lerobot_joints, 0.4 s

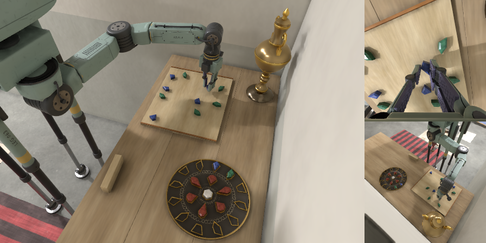R joints -90 94 86 76 -92 -95 115, 605 479 55, 0 0 -100, 98 -20 0, 21. Torso joints 602. Base. Camera 862 -341 794, -28 59 -76, 90 43 0
{"j1.pos": -89.5, "j2.pos": 93.9, "j3.pos": 85.8, "j4.pos": 75.6, "j5.pos": -92.5, "j6.pos": -94.9, "j7.pos": 115.3, "grip.pos": 17, "t1.pos": 602.4, "forward.pos": 0.0, "left.pos": 0.0, "turn_left.pos": 0.0}

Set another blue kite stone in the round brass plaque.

{"j1.pos": -89.7, "j2.pos": 95.5, "j3.pos": 84.3, "j4.pos": 83.2, "j5.pos": -94.6, "j6.pos": -96.5, "j7.pos": 97.3, "grip.pos": 0, "t1.pos": 602.1, "forward.pos": 0.0, "left.pos": 0.0, "turn_left.pos": 0.0}
